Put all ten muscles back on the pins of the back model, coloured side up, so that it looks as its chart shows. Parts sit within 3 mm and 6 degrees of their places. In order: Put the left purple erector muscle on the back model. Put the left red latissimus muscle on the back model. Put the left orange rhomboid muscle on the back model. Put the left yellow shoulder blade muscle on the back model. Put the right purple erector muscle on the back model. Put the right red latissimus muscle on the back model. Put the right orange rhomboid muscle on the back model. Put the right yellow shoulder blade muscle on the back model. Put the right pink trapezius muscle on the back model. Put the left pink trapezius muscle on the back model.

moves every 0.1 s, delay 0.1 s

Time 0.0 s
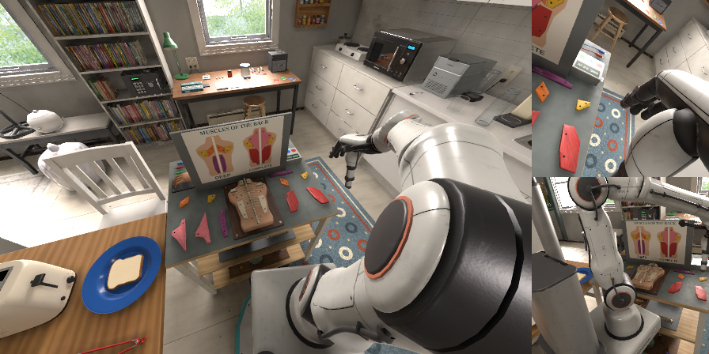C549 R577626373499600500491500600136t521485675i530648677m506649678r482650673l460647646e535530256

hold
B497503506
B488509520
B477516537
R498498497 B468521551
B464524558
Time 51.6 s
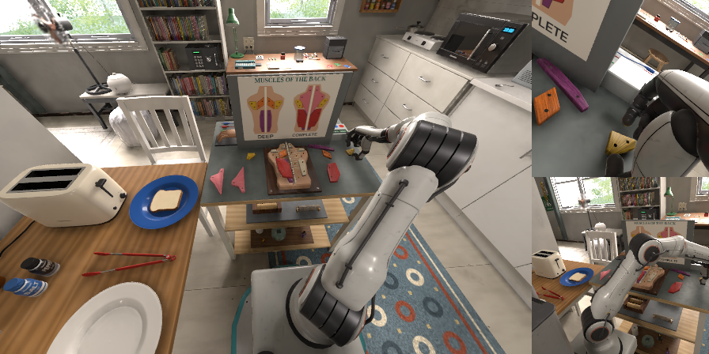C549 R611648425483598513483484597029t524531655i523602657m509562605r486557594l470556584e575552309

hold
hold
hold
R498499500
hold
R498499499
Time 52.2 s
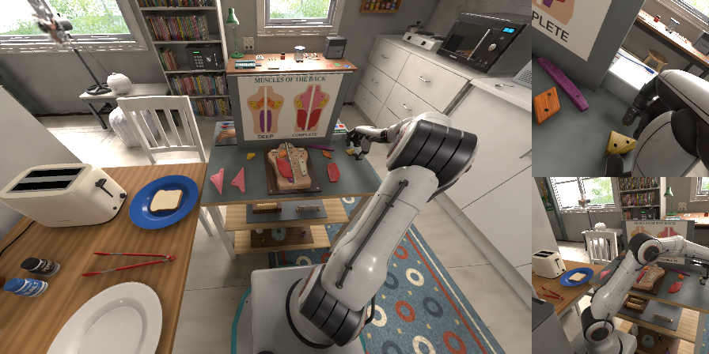C549 R610648425483598513483484597029t524531655i523602657m509562605r486557594l470556584e575552309

hold
hold
hold
R500501500500501500500
R500504500
R499507500
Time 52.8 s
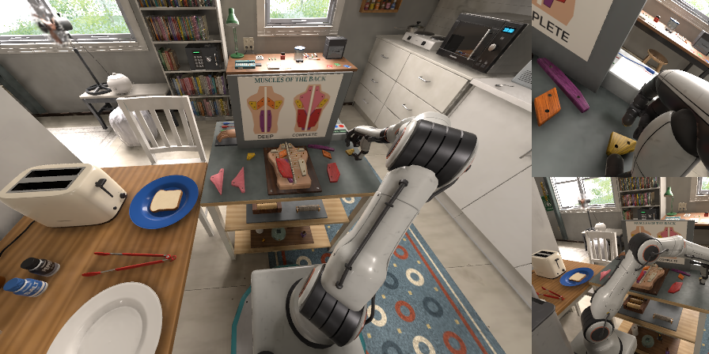C549 R610648426483598513483484597029t524531655i523602657m509562605r486557594l470556584e575552309

R499507499
R499504499
R500501499t500506500i500497500
Rt501511500i501492500
R500501499t501514500i502489500
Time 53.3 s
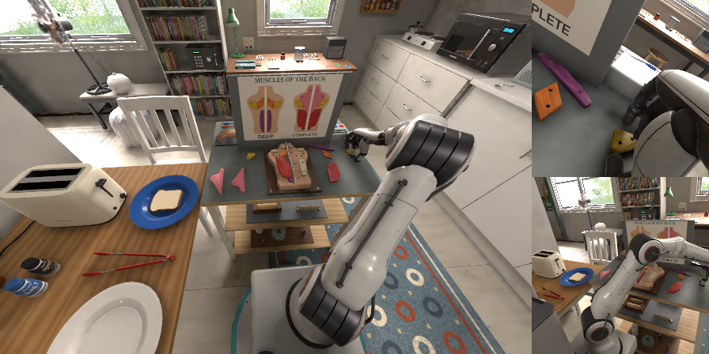C549 R610651426483598513484484597028t524532654i523601657m509562605r486557594l470556584e575553310

Ri502488500
Rt499495500i500499499
Rt499498498i500497497m500500498r500500498l500500499
R499500499t500500498i500497497m500500495r500500496l500500496
R499492499t500503499i500496499r500500496l501500496
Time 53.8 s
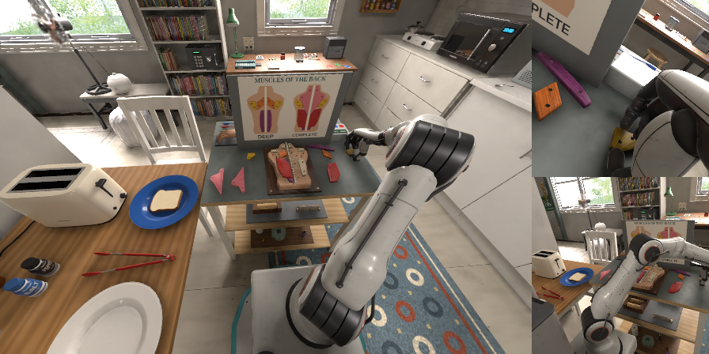C549 R610652426483598513484484597018t524539654i524594656m509562605r486557594l470556584e575553310

R497484498500501500500m500500495r500500496l501501496
R487475496500507500500m500500496r500500496l501501497
R475473494500512500500t501504500i501496499m500500496r500500496l500501497
R467476492501516500500m500500496r500501496l500501497
R464483491500518500500i501495498m500500496r499501496l500501497
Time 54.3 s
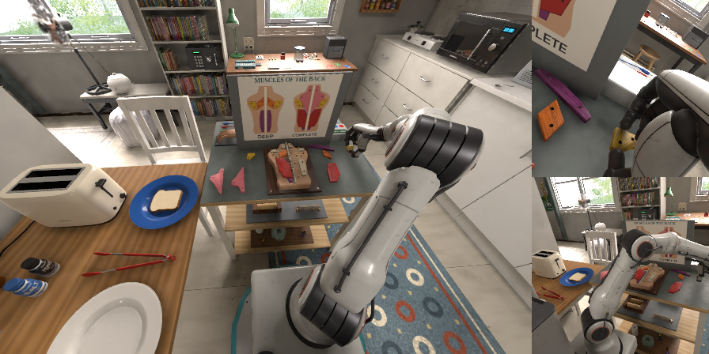C549 R605643424484598515493484599017t524539654i524593657m509562597r486557587l470557578e568546304

R464488491500518500500
R465490492499517500500m500501497r499501498l500501498
R471493493499514500500
R478495495500510499500r500502498
R482497496499508499500
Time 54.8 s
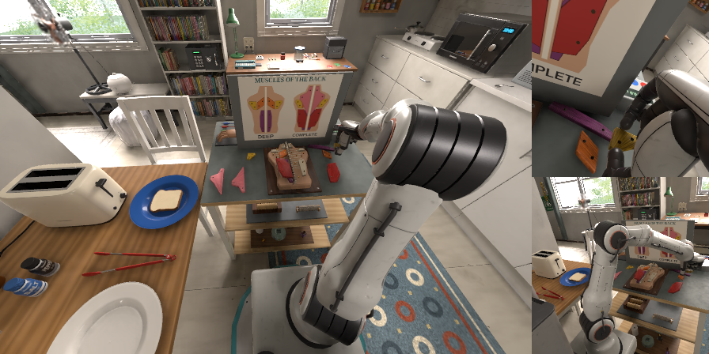C549 R587637421489598519526484595018t525539655i524593657m509563591r486558583l469559574e552536291

R482497496499508500500
R484497496500508500500
R486497496500507500500
R487497497500506500500
R487498497500506500500
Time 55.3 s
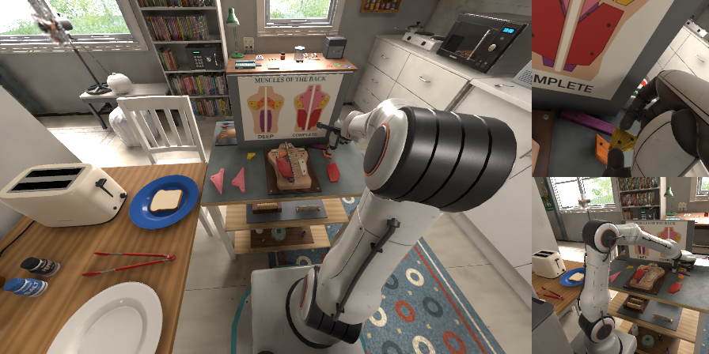C549 R579636419492598520540484590018t525539655i524593657m509563591r486560582l469559574e547533285

R487498497499506500500
R487498497499507500500
R485498497500508500500
R482498497500509500500
R481498496500509500500
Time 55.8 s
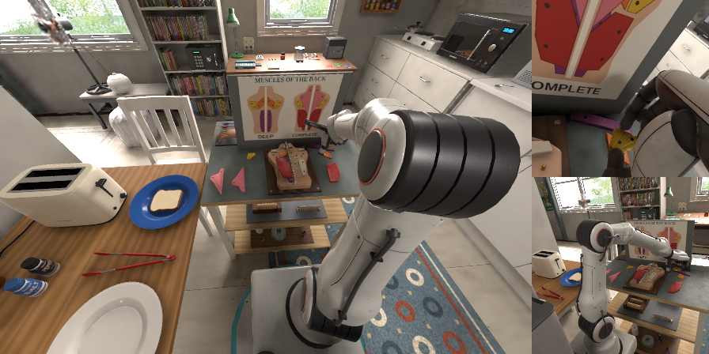C549 R571635417495598521551485584018t525539655i524593657m509563591r486560582l469559574e543532282

R481498496500510500500
R474498495500514500500
R466497495500517500500
R463497495500518500500
R463498495499518500500
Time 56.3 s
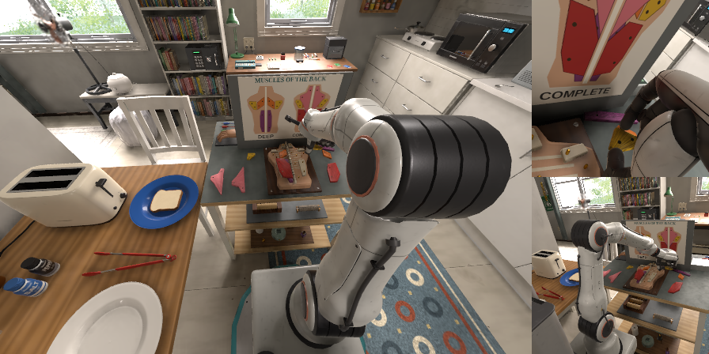C549 R558634415500597522570484569018t525539655i524593657m509563591r486560582l469559574e539532281

R463499494499518500500
R463499495499518501500
R463500496499519501500
R463501496498519501500
R463502496498518501500
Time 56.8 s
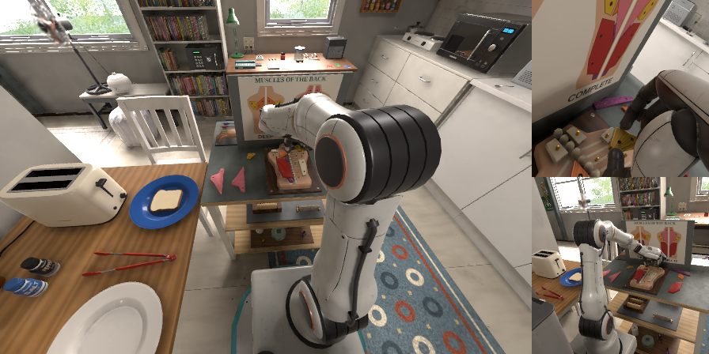C549 R538633412508597522590484540018t525539655i524593657m509563591r486560582l469559574e532535289

R462502496499518501500
R463504496499518501500
R464506496498518501500
R469511496498516501500
R476513496499512501500
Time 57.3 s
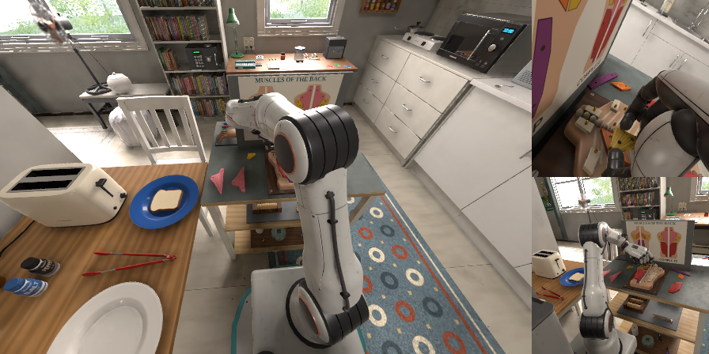C549 R519634410515597518599484506018t525539655i524593657m509563591r486560582l469559574e520543304

R487509497499506501500
hold
hold
R501500500
hold
